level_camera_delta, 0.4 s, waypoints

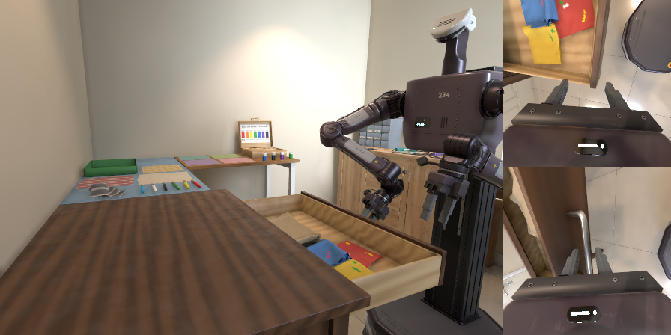R 432 411 1047, -65 71 -27, 65 71 27, 30. L 514 272 753, -26 96 -3, 89 26 37, 70. Base. Camera 451, 0 17 99, 100 0 0

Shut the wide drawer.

R500500501500500500470 L500500500 B500500500
